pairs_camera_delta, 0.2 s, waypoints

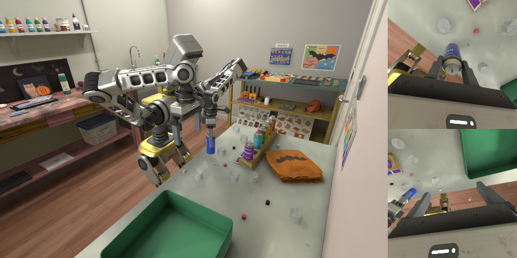R -19 17 679, 4 89 45, -56 39 -73, 110. L 87 36 1015, 4 89 45, -7 45 -89, 44. Base. Camera 632, -4 -89 -45

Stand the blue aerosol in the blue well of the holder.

R: position x=+0 y=+0 z=+0 | L: position x=+36 y=-31 z=-17 rotation rx=-0.1 ry=-1.8 rz=-0.9 grip=-16 | base forward=+0 left=+0 turn_left=+0.0
